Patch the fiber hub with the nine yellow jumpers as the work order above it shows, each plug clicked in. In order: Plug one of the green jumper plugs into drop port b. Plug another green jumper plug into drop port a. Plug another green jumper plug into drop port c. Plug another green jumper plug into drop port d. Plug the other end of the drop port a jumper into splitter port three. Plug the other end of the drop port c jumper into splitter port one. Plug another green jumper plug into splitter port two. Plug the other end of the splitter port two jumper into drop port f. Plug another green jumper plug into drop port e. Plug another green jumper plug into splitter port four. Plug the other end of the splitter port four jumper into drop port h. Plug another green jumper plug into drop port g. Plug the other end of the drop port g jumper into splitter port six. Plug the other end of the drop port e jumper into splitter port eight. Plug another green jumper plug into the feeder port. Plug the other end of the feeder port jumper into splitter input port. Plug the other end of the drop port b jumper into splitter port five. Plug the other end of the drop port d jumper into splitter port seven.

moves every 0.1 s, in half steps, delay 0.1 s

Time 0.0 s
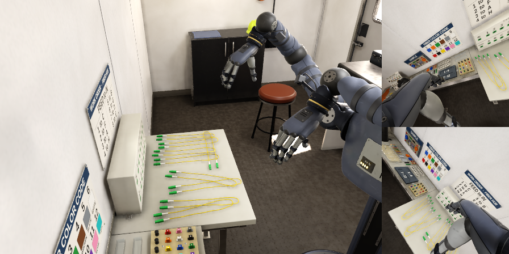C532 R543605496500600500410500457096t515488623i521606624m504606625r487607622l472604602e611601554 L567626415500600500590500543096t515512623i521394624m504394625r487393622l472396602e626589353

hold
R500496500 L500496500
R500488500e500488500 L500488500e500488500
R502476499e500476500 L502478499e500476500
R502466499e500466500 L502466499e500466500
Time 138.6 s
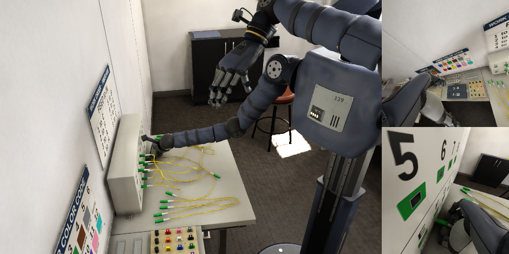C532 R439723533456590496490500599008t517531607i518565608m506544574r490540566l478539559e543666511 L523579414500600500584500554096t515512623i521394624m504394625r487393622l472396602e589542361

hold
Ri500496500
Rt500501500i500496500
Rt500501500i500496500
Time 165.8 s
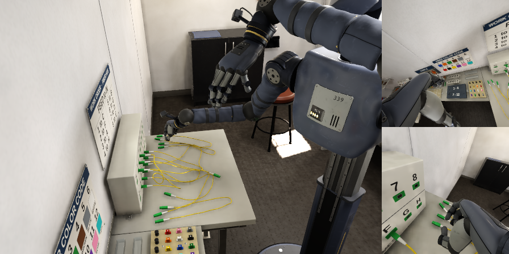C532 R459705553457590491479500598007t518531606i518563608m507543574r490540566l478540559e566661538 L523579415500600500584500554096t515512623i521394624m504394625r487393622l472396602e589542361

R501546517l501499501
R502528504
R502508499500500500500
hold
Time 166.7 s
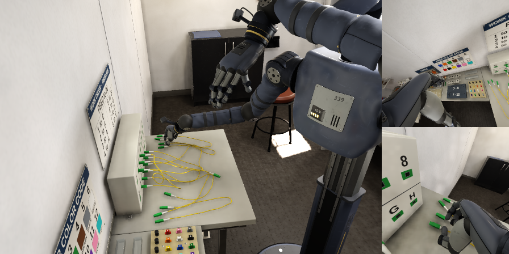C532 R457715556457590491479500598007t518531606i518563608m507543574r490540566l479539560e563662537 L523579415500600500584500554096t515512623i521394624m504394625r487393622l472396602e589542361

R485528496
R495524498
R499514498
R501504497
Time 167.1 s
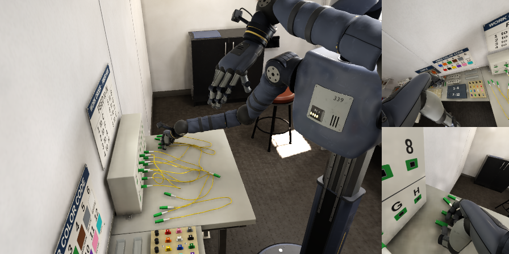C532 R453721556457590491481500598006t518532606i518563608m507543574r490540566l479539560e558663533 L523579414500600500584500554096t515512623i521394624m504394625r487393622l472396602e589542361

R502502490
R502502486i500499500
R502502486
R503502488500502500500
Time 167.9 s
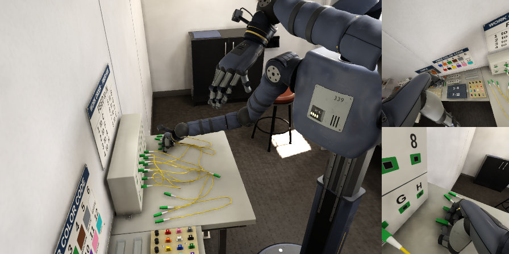C532 R454722553457590492482500598006t518531606i518562607m507543574r490540566l479539560e559664531 L523579414500600500584500554096t515512623i521394624m504394625r487393622l472396602e589542361

R500500500t500504500i500496500
Rt500505500
Ri501495500
Ri501495500
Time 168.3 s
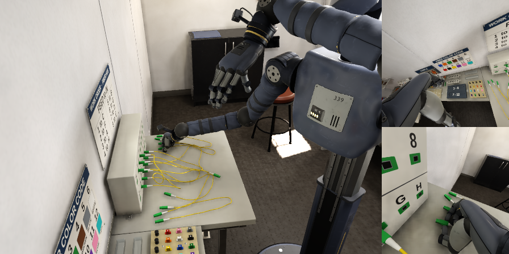C532 R453722553457590492482500598003t518534607i518560608m507543574r490540566l479539560e559664531 L523579415500600500584500554096t515512623i521394624m504394625r487393622l472396602e589542361

Ri501495500
Rt500498499i500499499
Rt500502498i500497498m500500498r500500498l500501498
Rt501506496i501495496m500500497r500500497l500500497
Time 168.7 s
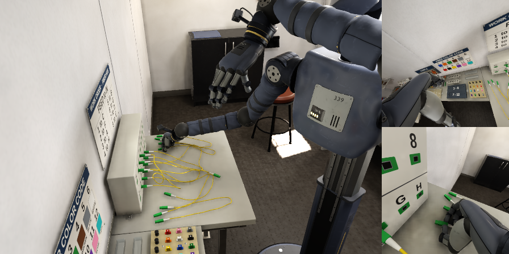C532 R453722553457590492482500598000t517535607i519556608m507543574r490540566l479539560e559664531 L523579415500600500584500554096t515512623i521394624m504394625r487393622l472396602e589542361

Rm500500497
Rt501507497i501493497m500500497r500500497l501500497
Rm500500497r500500497
Rm500500497l501501498
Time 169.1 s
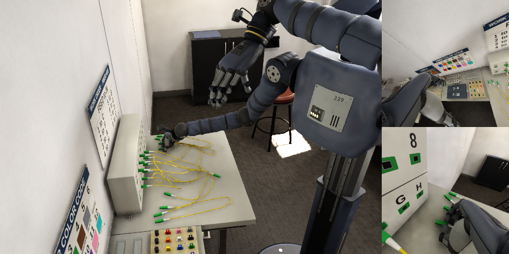C532 R453722553457590492482500598000t518535605i519556607m507543571r490540563l479539557e559664531 L523579415500600500584500554096t515512623i521394624m504394625r487393622l472396602e589542361

Rt501508497m500500497r500500497l500500498
R500496500t501510496i502491495m500500497l500500498
R502478499t502516492i503486491m500500497r500500497l500500498
R502458499t502518489i504483488m500500497r500501498l500501498e508492518
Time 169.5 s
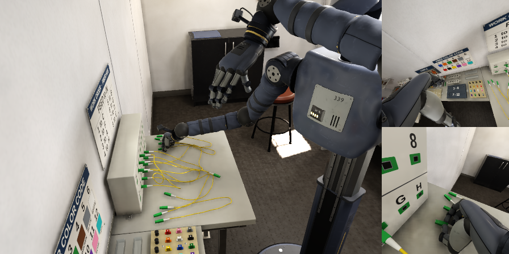C532 R454722553457590492482500598000t518536606i519556608m507543567r490540560l479540554e559664531 L523579415500600500584500554096t515512623i521394624m504394625r487393622l472396602e589542361

R501448493t502519488i504482487e508492518
R503446483i504481487m500501498r500501498e507496510
R508448470500502500500l500501499e509502500
R512452459503504501500r499501499e508506494
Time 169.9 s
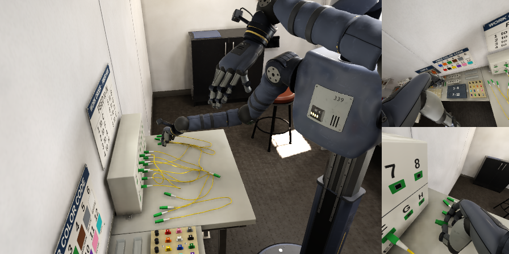C532 R454712551457590492482500598000t518536606i518556608m507544564r491541558l479540552e560663534 L523579415500600500584500554096t515512623i521394624m504394625r487393622l472396602e589542361

R513452448503506501500e505508487
R515450438502506499500e500510480
R513450428502506499500m500501499r500501499e492512473
R508448421503506501500e480512467
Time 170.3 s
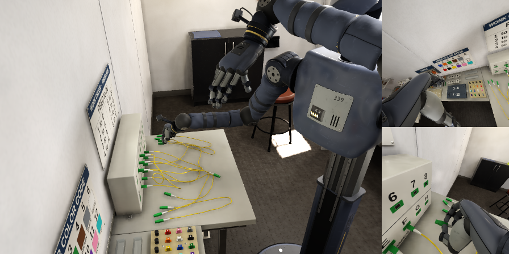C532 R457701540456590495486498599000t518536607i519556609m507544563r490541557l478541551e562665531 L523579415500600500584500554096t515512623i521394624m504394625r487393622l472396602e589542361

R501452416503508501500e470510459
R494458412502508499500e460508452
R487466416502506499500
R482476423502506499500
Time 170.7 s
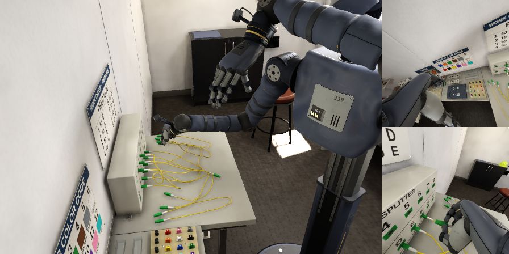C532 R458690522456590499492496600000t518536607i519556609m507545563r490542556l478541551e556667522 L523579415500600500584500554096t515512623i521394624m504394625r487393622l472396602e589542361

R475496446
R472512469500502500500
R483512488
hold
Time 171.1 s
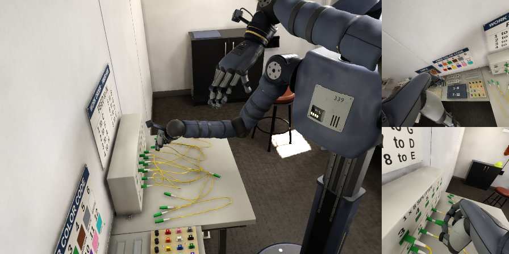C532 R453688509456590502495495600000t518536607i519556609m507545563r490542556l478541551e548667513 L523579414500600500584500554096t515512623i521394624m504394625r487393622l472396602e589542361

R500500500
hold
R499498498
R490498498
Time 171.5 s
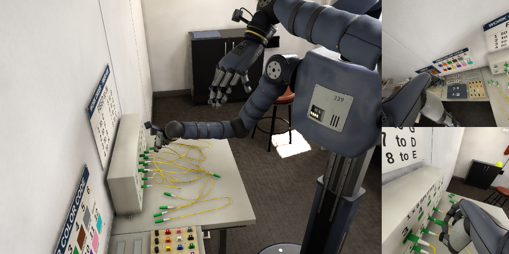C532 R452689509456590502495495600000t518536607i519556609m507545563r490542556l478541551e547667512 L523579415500600500584500554096t515512623i521394624m504394625r487393622l472396602e589542361

R480500500
R476498500
R476498500
R475498498
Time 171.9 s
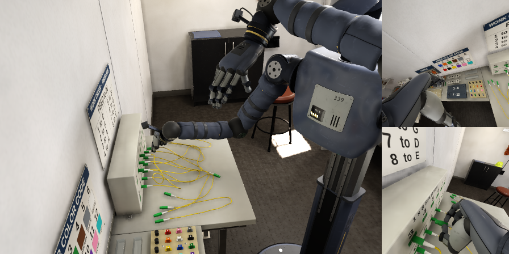C532 R448689509456590502495496600000t518536607i519556609m507545563r490542556l478541551e544666511 L523579414500600500584500554096t515512623i521394624m504394625r487393622l472396602e589542361

R479498499
R488498499
hold
hold
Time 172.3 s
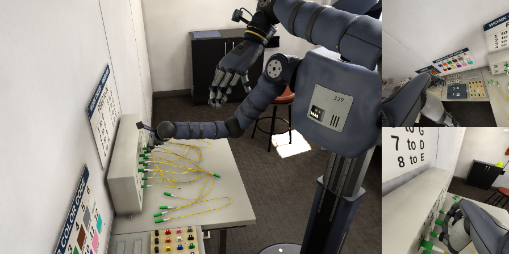C532 R444689509456590502495495600000t518536607i519556609m507545563r490542556l478541551e541665509 L523579414500600500584500554096t515512623i521394624m504394625r487393622l472396602e589542361

hold
R496500500
R491500500
R490500498
R492500497
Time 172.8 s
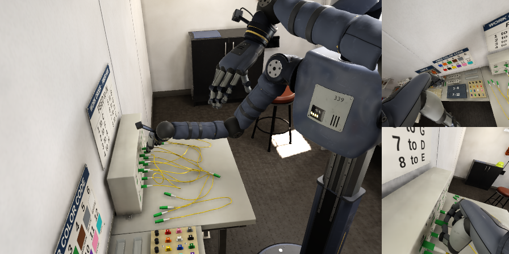C532 R443689509456590502495496600000t518536607i519556609m507545563r490542556l478541551e540664509 L523579415500600500584500554096t515512623i521394624m504394625r487393622l472396602e589542361

R493500499
R493500499
R493498499t502519488i504481485r500501500
R492498497
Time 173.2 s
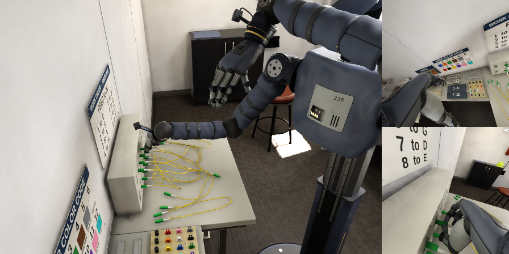C532 R441689508456590502495495600000t518536607i519556609m507545563r490542556l478541551e539664508 L523579415500600500584500554096t515512623i521394624m504394625r487393622l472396602e589542361

hold
hold
hold
hold
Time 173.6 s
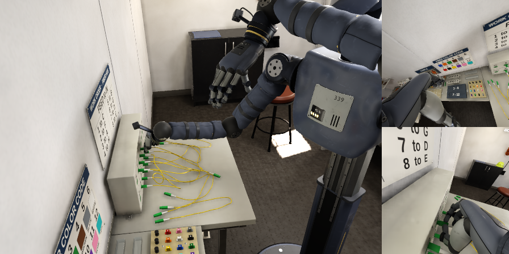C532 R440689508456590502495496600000t517536606i519556609m507545563r490543556l478541551e538663507 L523579415500600500584500554096t515512623i521394624m504394625r487393622l472396602e589542361

R500500500t503514492i503485489
R503500501t501505498i501494497
Rt500499500i500501500
R504500500t500498500i500502500e502500508
